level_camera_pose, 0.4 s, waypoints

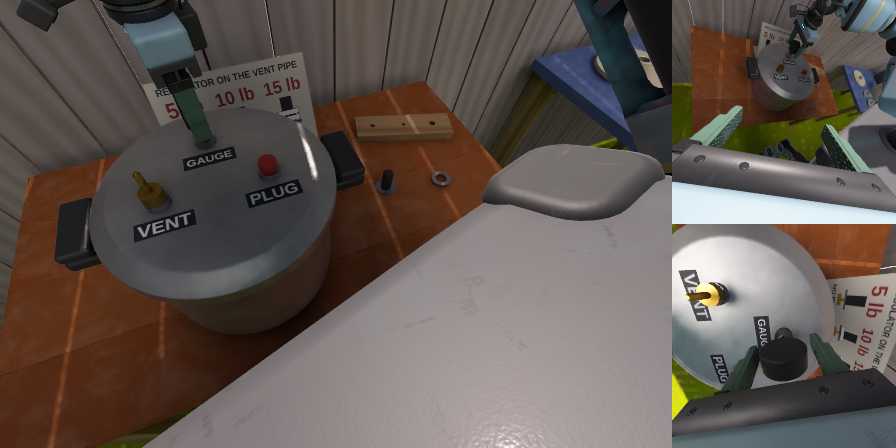R -186 267 341, 0 100 0, -52 0 85, 70. L -280 62 -93, 24 65 73, 95 -31 -3, 110. Base. Head -36 57. Camera 540, 0 84 54, 100 0 0
R453567335500600500448500585070 L430515227524565573595469497110 B500500500 E500500

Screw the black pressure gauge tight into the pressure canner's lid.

R454567336499600500402499522070 L430516227524565572595469497110 E501500
